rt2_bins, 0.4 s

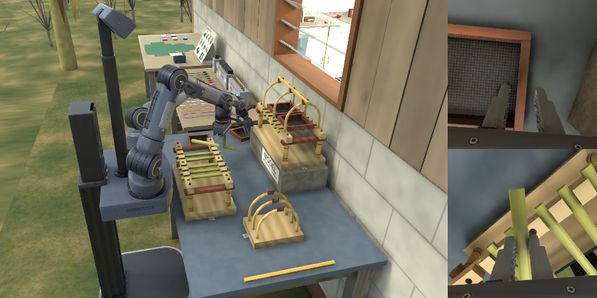R 428 9 238, 0 0 -100, -58 -82 0, 15. L 701 451 49, 33 9 -94, 28 -96 1, 28. Base. Camera 53 -1481 1093, 22 84 -50, 97 -24 1

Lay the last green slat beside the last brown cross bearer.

0 106 170 118 127 128 186 255 128 128 128 128 128 128 190 128 128 128
